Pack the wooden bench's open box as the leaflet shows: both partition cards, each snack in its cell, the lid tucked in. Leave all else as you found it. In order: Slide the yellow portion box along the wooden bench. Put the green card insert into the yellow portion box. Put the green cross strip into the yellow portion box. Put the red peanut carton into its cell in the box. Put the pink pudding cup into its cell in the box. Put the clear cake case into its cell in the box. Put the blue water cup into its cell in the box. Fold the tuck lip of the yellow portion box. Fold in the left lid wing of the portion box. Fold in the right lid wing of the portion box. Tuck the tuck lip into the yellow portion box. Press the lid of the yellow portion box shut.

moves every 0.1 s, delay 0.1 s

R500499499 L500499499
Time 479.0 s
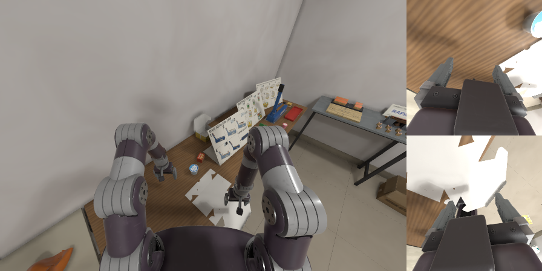C544 R544696319500600501600500499094e545569312 L445693355500600500600500497094e448574322

R500493499
R500482499500499500500e501484493 Le500501499
R500471499500497500500
R500463498500496500500
R500464499500497500500
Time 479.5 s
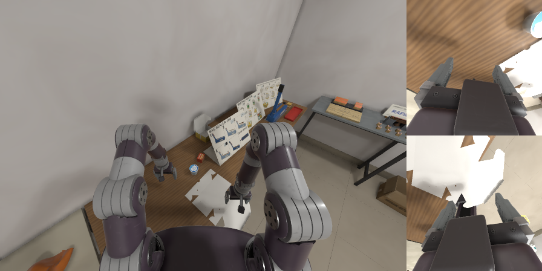C544 R544688319500600501600500501094e545563308 L445694355500600500600500497094e448575321

R500471499499498500500
R500482499
R501492499499499500500
hold
hold
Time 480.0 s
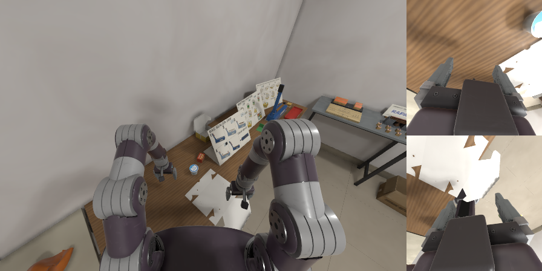C544 R544677319500600500600500504094e546553298 L445694355500600500600500497094e448575322

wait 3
R500499499
hold
hold
R500499498
B501498502
B503494506
B507488511
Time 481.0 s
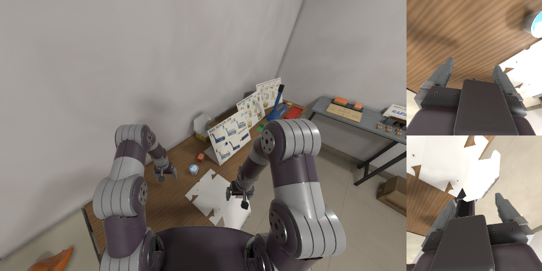C544 R544677319500600500600500504094e546553298 L445693355500600500600500497094e449575322

B511481517
B515474522
B518468528
B521463533
B524459537
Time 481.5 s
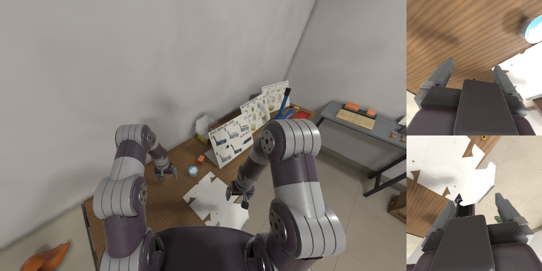C544 R545677319500600500600500504094e547553299 L445694356500600500600500497094e449575322

B527454542
B530450546
B532446549
B534444551
B536441554
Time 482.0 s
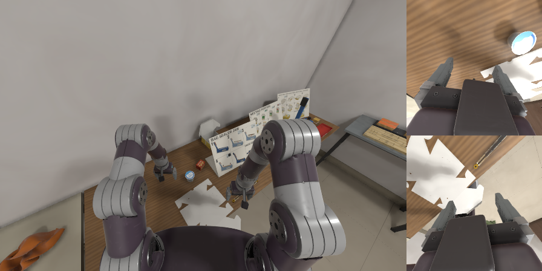C544 R544677319500600500600500504094e546553299 L445693356500600500600500497094e448575322

B536440555
B537439556
B538437557
B537438556
B537438556
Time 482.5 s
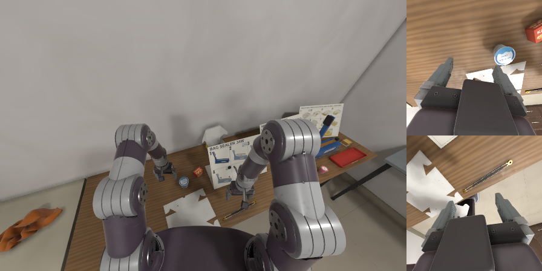C544 R544677319500600500600500504094e546553299 L444693356500600500600500497094e448575322

B537440554
B536442553
B533446550
B531447548
B528452543
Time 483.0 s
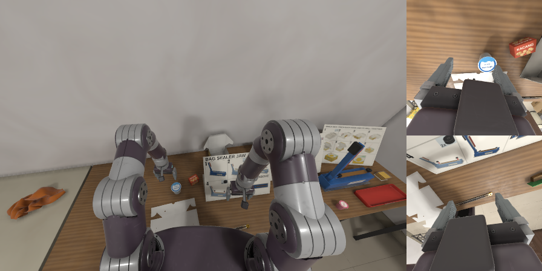C544 R544677319500600500600500504094e546553298 L444693355500600500600500497094e448575322

B526456540
B522462535
B519466530
R498499499 B516472525
B513479520
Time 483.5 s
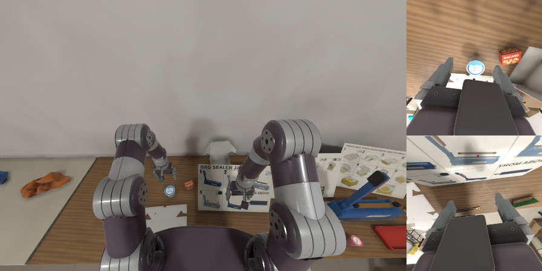C544 R544677318500600500600500504094e545553298 L444693355500600500600500497094e448575321

B509484515
B505491508
hold
hold
hold
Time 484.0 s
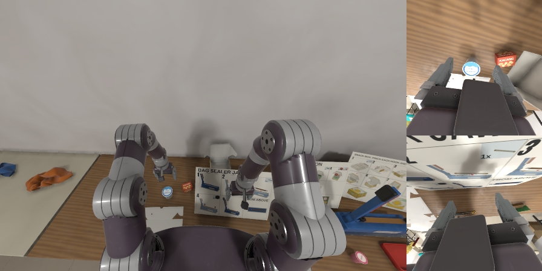C544 R544677318500600500600500504094e545553298 L444693355499600500600501497094e448575321

hold
hold
hold
hold
hold
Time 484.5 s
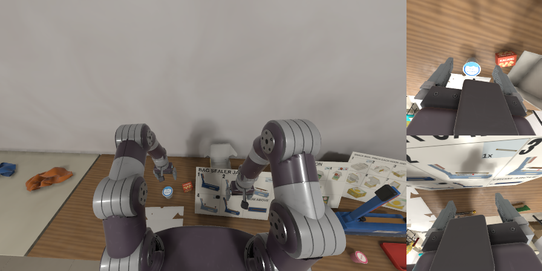C544 R544677319500600500600500504094e546553298 L445694355500600500600500497094e448575322

L508496503500505499460
L517493509501510499460
L524490513501514499460
L529488516501516498480
L531487516501518498500
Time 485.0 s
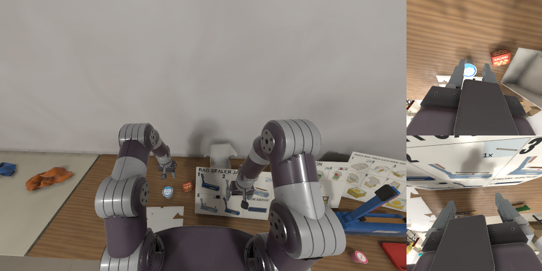C544 R544677319500600500600500504094e546553298 L451691359501600501599499484043e452574322

L531487516501518498500
L530489516501518497500
L530491514501518497500
L531492513501517497500
L531494512501517498500
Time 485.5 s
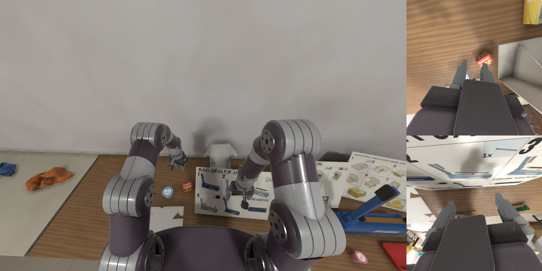C544 R544677319500600500600500504094e546553298 L467685368505600501588496452034e461574323

L531496510502518498500
L531498508502518497500
L532499508502518497500
L531501507502517498500
L532504505502517498500
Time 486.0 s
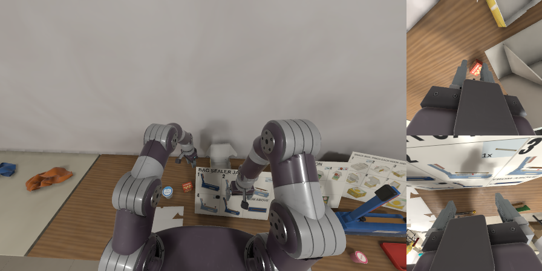C544 R544677319500600500600500504094e546553298 L484684374509600501567495426034e469578324

L532506502502518497500
L533507501503518497500
L532509501503517497500
L533511499503517497500
L533513497503518498500
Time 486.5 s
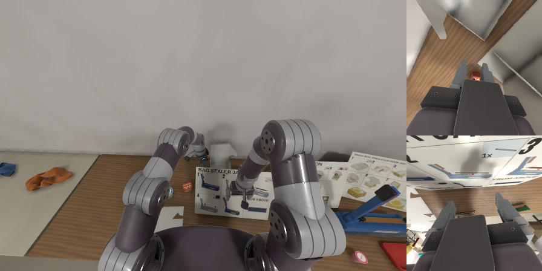C544 R544677319500600500600500504094e546553298 L502688376513599501540496408034e477584325

L532514497503518498500
L531514497503517497500
L526511497502514497500
L520508497502510498500
L510504498501505499500
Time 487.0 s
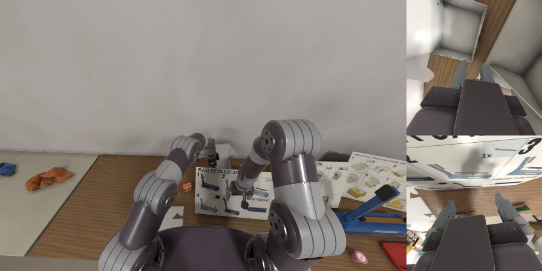C544 R544677319500600500600500504094e545553298 L518695374516599500509499400034e486594326

hold
hold
hold
hold
hold
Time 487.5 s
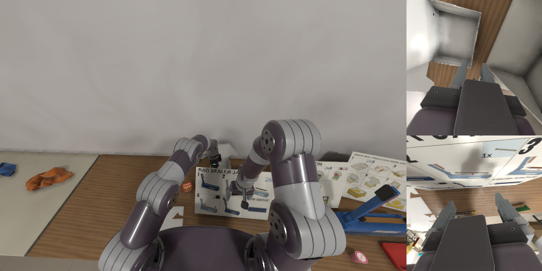C544 R544677319500600500600500504094e546553298 L521696374517599500505500400034e488595325

hold
hold
hold
L499498498
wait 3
L502511501501501500500
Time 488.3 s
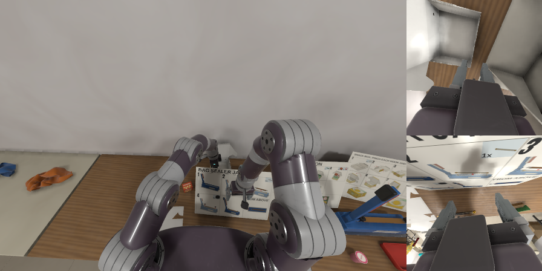C544 R544677319500600500600500504094e546553298 L521696374517598501505500400034e487595325

L504523502
L505529501
L505528501
L505525500
L504521500
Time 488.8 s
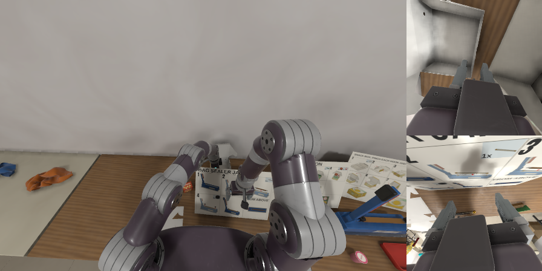C544 R544677318500600500600500504094e545553298 L523709375517599501504500400034e489605327

L502512499
hold
hold
hold
L499499500
hold
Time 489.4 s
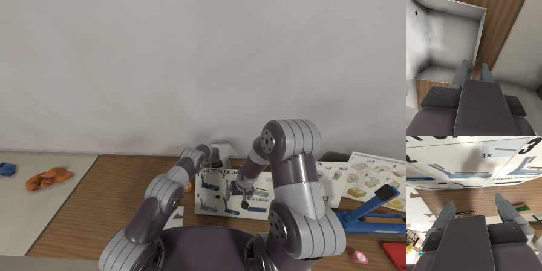C544 R544677319500600500600500504094e545553298 L524713375517599501504500400034e490611327

hold
hold
L500499499500500500466
hold
L499499499
hold
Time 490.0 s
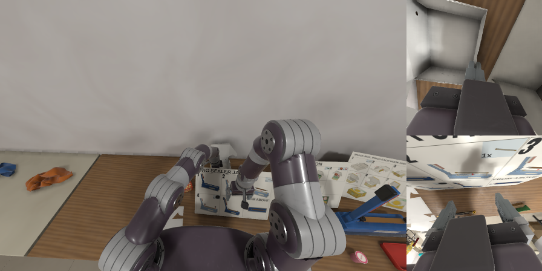C544 R544677319500600500600500504094e545553298 L524713375517598501504501400000e490611327

L500500499500500500506
hold
hold
L499499500
hold
L497497499
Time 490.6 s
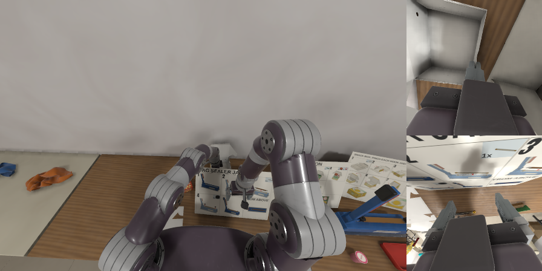C544 R544677319500600500600500504094e545553298 L525713375517599501504500400002e490611327

L495493498
L491491499
L486495498
L478498499
L470499499
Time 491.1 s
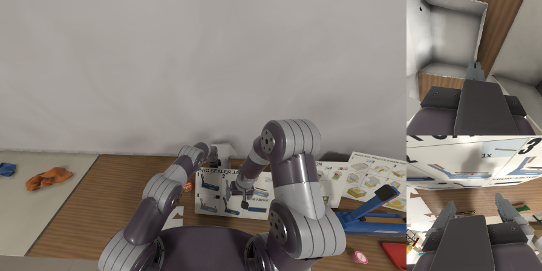C544 R544677319500600500600500504094e545553298 L521711375517598501504501400002e488607328

L462499500
L457499500
L454499500500500500497
L453499500
L453499500500500500505
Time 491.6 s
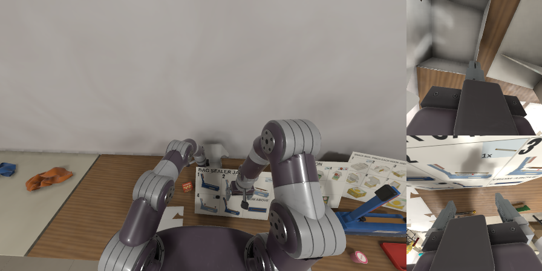C544 R544677318500600500600500504094e546553298 L501711375518598501504501400000e477602330

L453499500
L454499499500500501500
L453500497
L454499497
L454499496
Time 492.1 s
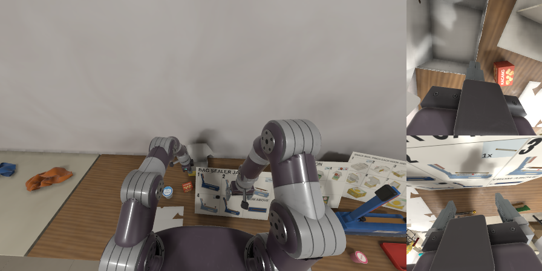C544 R544677318500600500600500504094e546553298 L476711375518598501504501400001e461599332

L454499495
L454499494
L455499493500501500500
L455499492
L455499491500501501500
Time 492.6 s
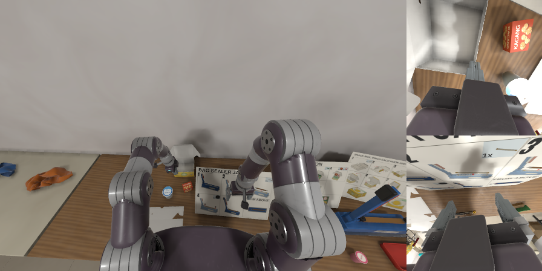C544 R544677318500600500600500504094e546553298 L451711373518598501503500400001e446598331

L455499490
L455499490
L456499490
L455499490500501500500
L455500489
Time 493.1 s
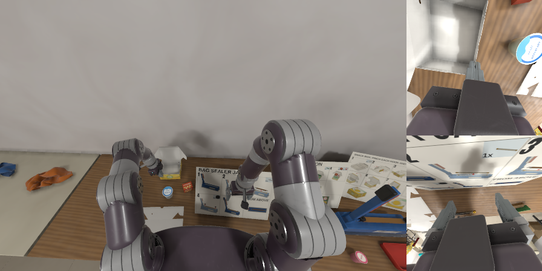C544 R544677319500600500600500504094e546553298 L427711368518598501502500400001e430598327

L459500490500501501500
L464499492
L475499494
L489499497
hold
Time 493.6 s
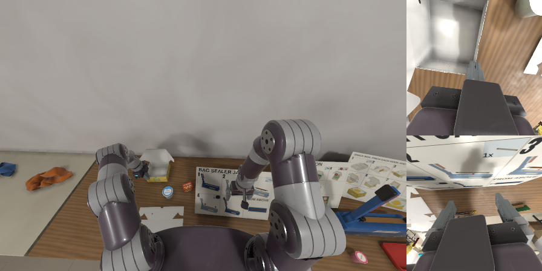C544 R544677319500600500600500504094e546553298 L406711363518598500501500400001e419601323

hold
hold
hold
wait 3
L502499499
hold
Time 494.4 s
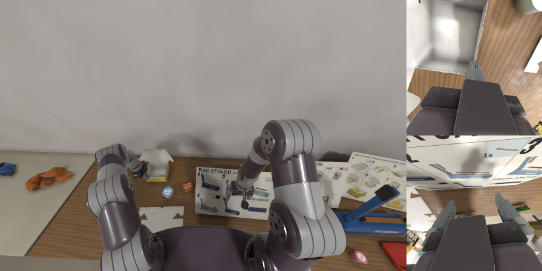C544 R544677319500600500600500504094e546553298 L406711363517598500501500400001e418601323

hold
hold
R501499499500500500460 L501499499500500500515
R501499499500500500460
R501500499500500500460
R501500499500500500469
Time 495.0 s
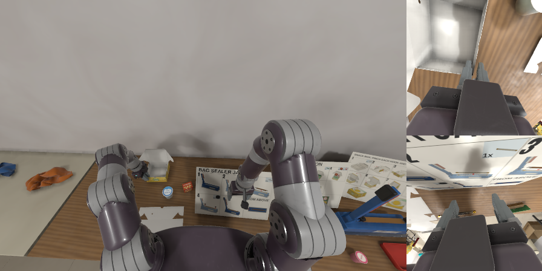C544 R544677319500600500600500504064e546553298 L406711363517598500501500400016e419601323

hold
hold
R507501497501500500500 L501491499
R519503493502500500500 L502478499
R533506490503500501500 L508471499501503500500
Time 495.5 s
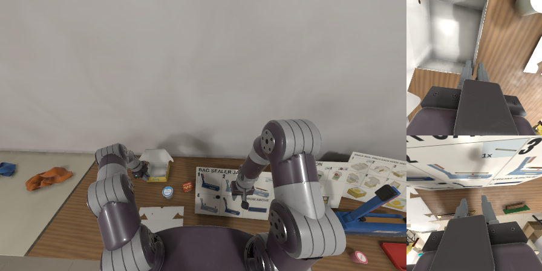C544 R545677318500600500600500504033e547553298 L406710363517598500501500400016e419600323

R543508487504500501500 L518472497500509500500
R549509485505500500500 L528478497500514501500
R550510484505500500500 L535487497500517501500
R550510483505500499500 L538493496500518501500
R550510484505500499500 L540495497500519500500
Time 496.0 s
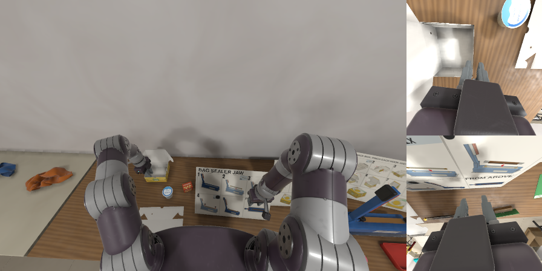C544 R567681313498600507600501505033e561558288 L417698363516599498483501402016e426588322

R549510485505500499500e525515484 L539496497500519500500
R549510485504500499500e527513490 L539496497500519500500e514496503
R550510484504500499500e530513492 L539495497501519501500e526490504
R550510484504500499500 L540495496501519501500
R549509485504500499500e530514490 L539494496501519500500
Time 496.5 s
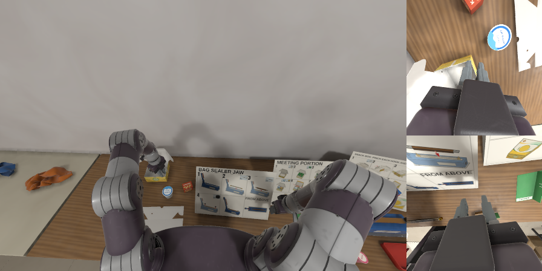C544 R594686305498599516600502505033e574566277 L438695361513599493449501414016e440583324

R549509485505500499500 L538495497500519500500
R549509486505500498500 L538495497500518500500
R548509486504500498500 L537495497500518500500
R549509485504500499500 L537496497500519500500
R550508485505500499500 L536496497500519500500
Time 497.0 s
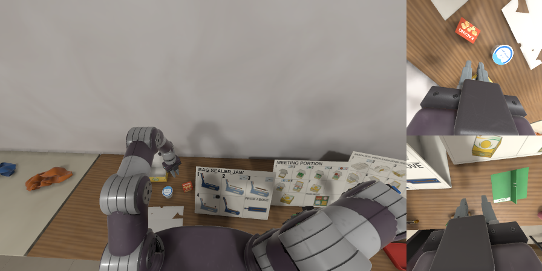C544 R620691298498597525600501506033e589575271 L459693360508599490423500437016e454580325

R549508485505500499500 L531499495497517498500
R549508485504500499500 L522503493492515495500
R543507487504500499500 L511505493489511494500
R534505490503501499500 L502506494489507494500
R522503493502501499500 L499504496492503496500
